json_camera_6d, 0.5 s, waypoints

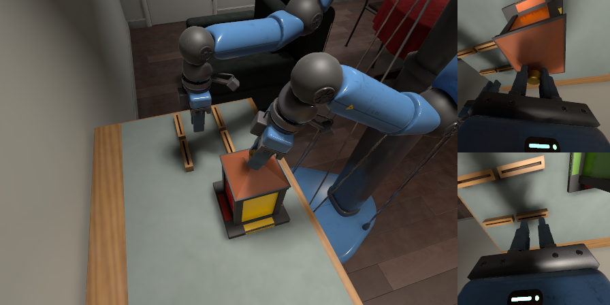R -86 -80 706, -8 64 76, 28 75 -60, 22. L 59 11 557, -33 54 77, -19 76 -62, 27. Base. Camera 661, 0 -63 -78
{"right": {"position": [-0.086, -0.080, 0.706], "rotation": [0.955, -0.164, 0.246, 0.283, 0.747, -0.601], "gripper": 0.022}, "left": {"position": [0.059, 0.011, 0.557], "rotation": [0.927, 0.345, 0.147, -0.187, 0.765, -0.617], "gripper": 0.027}, "base": [0.000, 0.000, 0.000]}

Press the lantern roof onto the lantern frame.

{"right": {"position": [-0.087, -0.080, 0.706], "rotation": [0.955, -0.164, 0.245, 0.283, 0.747, -0.601], "gripper": 0.022}, "left": {"position": [0.059, 0.010, 0.557], "rotation": [0.927, 0.345, 0.147, -0.187, 0.765, -0.617], "gripper": 0.051}, "base": [0.000, 0.000, 0.000]}
